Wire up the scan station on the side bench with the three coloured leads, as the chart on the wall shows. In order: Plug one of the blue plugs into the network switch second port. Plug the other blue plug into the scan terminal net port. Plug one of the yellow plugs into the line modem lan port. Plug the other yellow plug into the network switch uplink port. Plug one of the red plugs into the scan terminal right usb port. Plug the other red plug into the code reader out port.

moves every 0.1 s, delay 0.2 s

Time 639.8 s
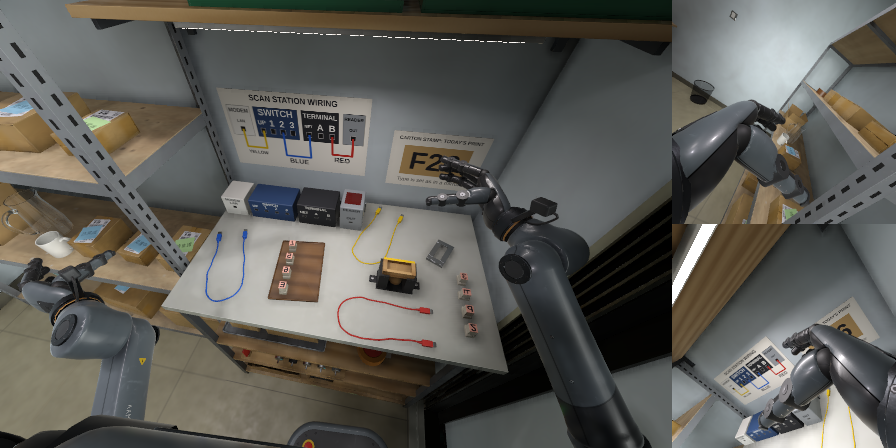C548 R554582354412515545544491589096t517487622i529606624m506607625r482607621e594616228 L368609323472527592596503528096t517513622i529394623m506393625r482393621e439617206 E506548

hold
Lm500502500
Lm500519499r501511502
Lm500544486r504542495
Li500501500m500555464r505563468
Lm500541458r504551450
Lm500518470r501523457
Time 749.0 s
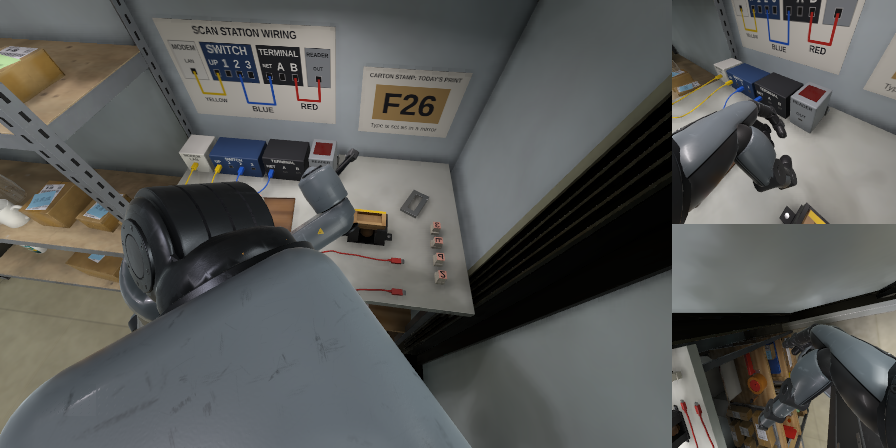C556 R561658222466525590545589492096t517487622i529606623m506607625r482607621e502582131 L501630367542584534573491433015t517475608i526432609m506456575r487460567e434610274 E556556

L543499474497516504500e512507517
L541501472497516505500e512507516
L537502470498516506500e511505514
L530506468498517506500e505502510
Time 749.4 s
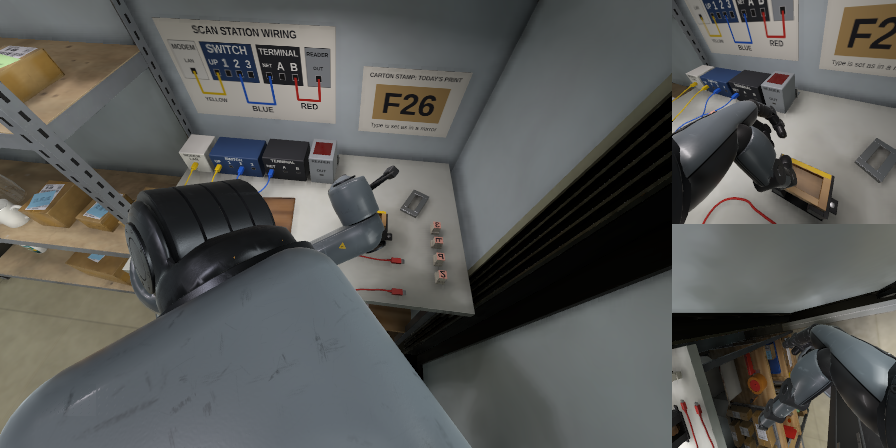C556 R561658222466525590545589492096t517487622i529606623m506607625r482607621e502582131 L520629355543588521556492418015t517475608i526432609m506456575r487460567e438613281 E556556

L523510466498517506500e499499506
L517513465499517506500e495497504
L513517466499516506500e493496502
L510523472499513505500e493496501
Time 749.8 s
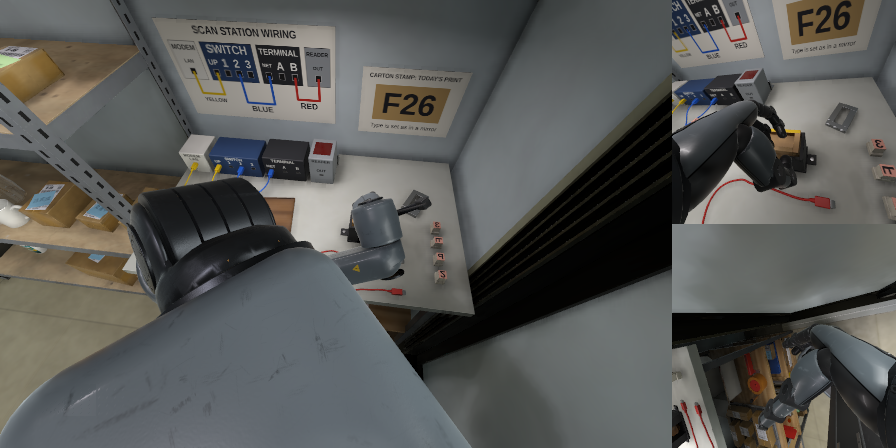C556 R561658222466525590545589492096t517487622i529606623m506607625r482607621e502582131 L532632339537592509535495406015t517475608i526432609m506456575r487460567e441614286 E556556

L507528479499510504500e493496500
L504533488499506502500e494496499
L502532496e495497498
L500527499
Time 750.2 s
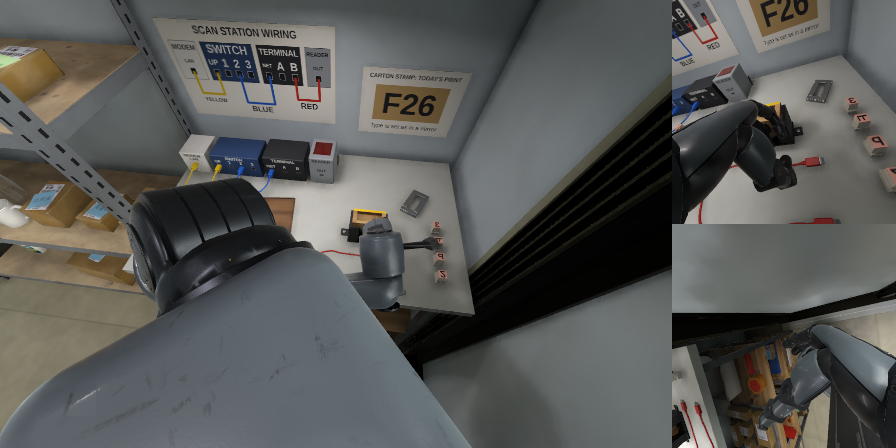C556 R561658222466525590545589492096t517487622i529606623m506607625r482607621e502582131 L536643328531595502518496402015t517475608i526432609m506456575r487460567e438612287 E556556

L500520500
L500511500
hold
hold
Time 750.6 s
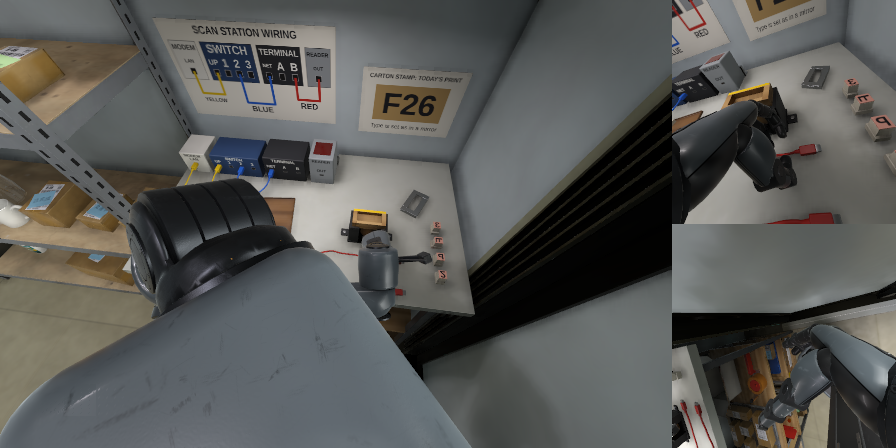C556 R561658222466525590545589492096t517487622i529606623m506607625r482607621e502582131 L536654327531595502517496402015t517475608i526432609m506456575r487460567e437612286 E556556

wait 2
L505505501500500503500
L510510501501500505500
L514513502501500506500
L515515503500500507500
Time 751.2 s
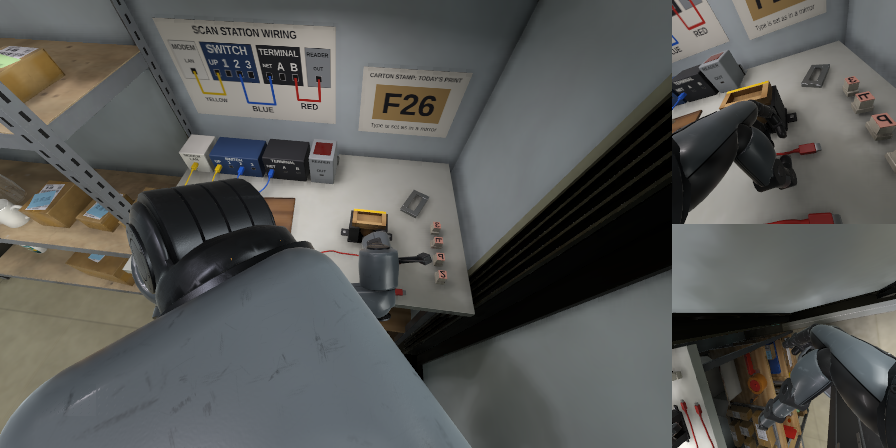C556 R561658222466525590545589492096t517487622i529606623m506607625r482607621e503582131 L537656328529596502518497402014t517475608i526432609m506456575r487460567e440614287 E556556

L511514502
L505511500500500502500
L502510499
L501508500
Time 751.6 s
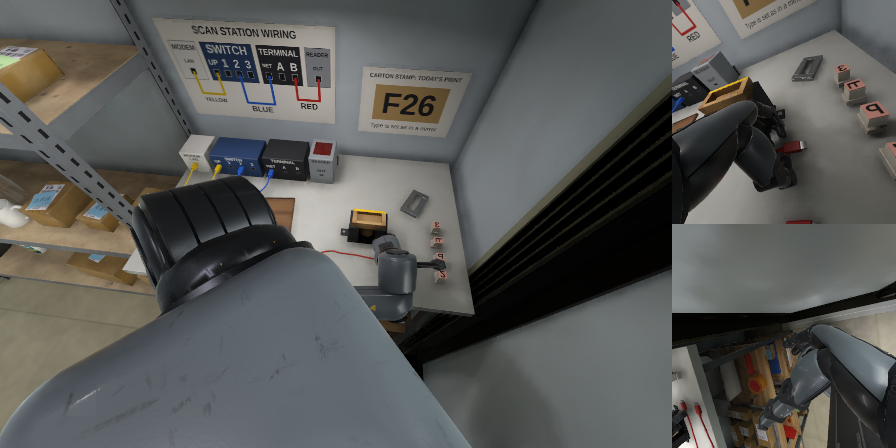C556 R561658222466525590545589492096t517487622i529606623m506607625r482607621e502582131 L541661328522598502518498402015t517475608i526432609m506456575r487460567e446616288 E556556

L501504500
hold
L500503501
hold
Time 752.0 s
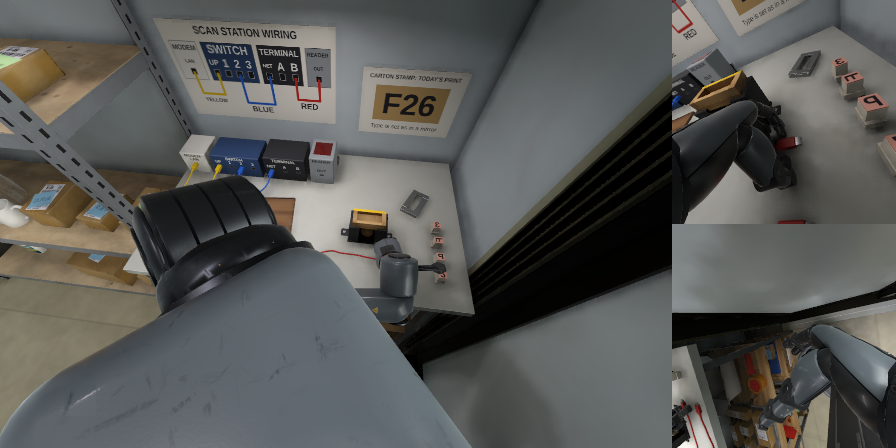C556 R561658222466525590545589492096t517487622i529606623m506607625r482607621e503582131 L542664328521598503518499402014t517475607i526432609m506456575r487460567e448617288 E556556

Lt500498501i500502500
Lt500496501i499505500
hold
Li499505500
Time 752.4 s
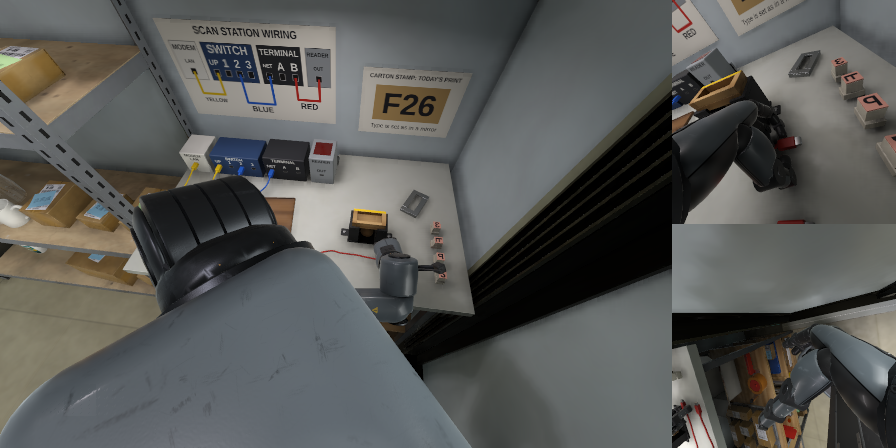C556 R561658222466525590545589492096t517487622i529606623m506607625r482607621e503582131 L542664328521598503518499402014t517475607i526433609m506456575r487460567e448617288 E556556

Li499505500
Lt500497500i499505500
Li500505500
Lt500497501i500505500
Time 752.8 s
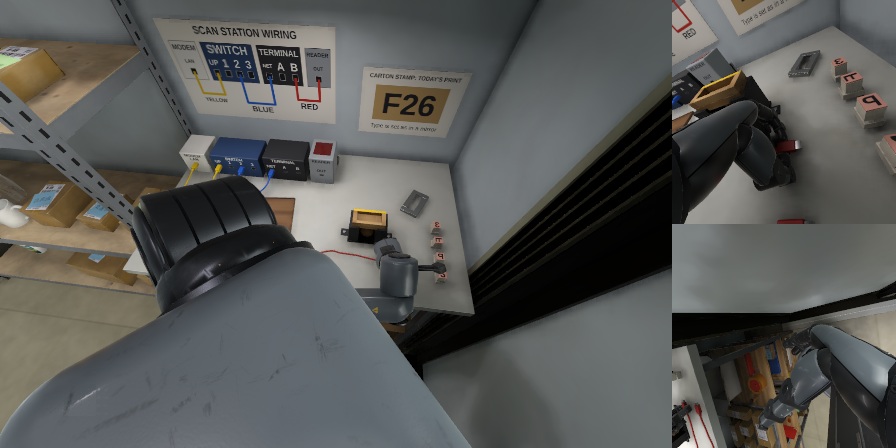C556 R561658222466525590545589492096t517487622i529606623m506607625r482607621e503582131 L542664328521598502518499402007t517472607i525440609m506456575r487460567e448617288 E556556

Lt500499500i500502499
Lt501495498i500505496m500500497r500500498
Lt501490496i499509494r500500497
Lt501490496i499510494m500500497r500500497
Lt501489496i499512494m500500497r500500497
